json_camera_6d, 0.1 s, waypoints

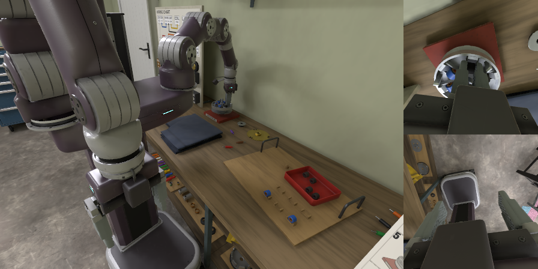R -119 151 367, -1 86 51, -72 35 -60, 94. L 159 -194 1234, -1 86 51, 7 51 -86, 14. Base. Camera 555, 1 -86 -51
{"right": {"position": [-0.119, 0.151, 0.367], "rotation": [0.699, 0.372, -0.611, -0.715, 0.354, -0.602], "gripper": 0.094}, "left": {"position": [0.159, -0.194, 1.234], "rotation": [0.997, -0.027, 0.070, 0.074, 0.508, -0.858], "gripper": 0.014}, "base": [0.000, 0.000, 0.000]}

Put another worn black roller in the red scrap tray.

{"right": {"position": [-0.119, 0.151, 0.367], "rotation": [0.699, 0.372, -0.611, -0.715, 0.355, -0.602], "gripper": 0.094}, "left": {"position": [0.159, -0.229, 1.213], "rotation": [0.997, -0.034, 0.065, 0.073, 0.510, -0.857], "gripper": 0.000}, "base": [0.000, 0.000, 0.000]}
